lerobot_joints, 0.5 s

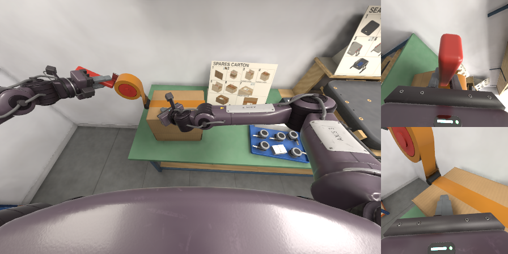R joints 75 23 -102 104 -11 -44 91, 528 135 1008, 66 56 -50, 65 -76 3, 0. L joints 103 91 -112 103 -16 19 -39, 590 363 1131, 77 -52 -38, 1 -58 82, 22. Torso joints 791. Base. Head 0 57. Camera 122 2 1489, 54 0 -84, 0 -100 0
{"right_j1.pos": 74.6, "right_j2.pos": 23.0, "right_j3.pos": -101.5, "right_j4.pos": 104.2, "right_j5.pos": -10.8, "right_j6.pos": -43.7, "right_j7.pos": 91.1, "right_grip.pos": 0, "left_j1.pos": 103.0, "left_j2.pos": 91.3, "left_j3.pos": -112.2, "left_j4.pos": 103.4, "left_j5.pos": -15.6, "left_j6.pos": 19.5, "left_j7.pos": -39.2, "left_grip.pos": 20, "t1.pos": 791.4, "forward.pos": 0.0, "left.pos": 0.0, "turn_left.pos": 0.0, "pan.pos": -0.1, "tilt.pos": 57.3}

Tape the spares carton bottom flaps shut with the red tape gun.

{"right_j1.pos": 74.2, "right_j2.pos": 22.7, "right_j3.pos": -101.6, "right_j4.pos": 103.4, "right_j5.pos": -12.4, "right_j6.pos": -43.2, "right_j7.pos": 91.6, "right_grip.pos": 0, "left_j1.pos": 100.3, "left_j2.pos": 90.3, "left_j3.pos": -113.8, "left_j4.pos": 102.8, "left_j5.pos": -10.6, "left_j6.pos": 19.2, "left_j7.pos": -39.5, "left_grip.pos": 1, "t1.pos": 791.0, "forward.pos": 0.1, "left.pos": 0.1, "turn_left.pos": 0.0, "pan.pos": -0.1, "tilt.pos": 57.3}
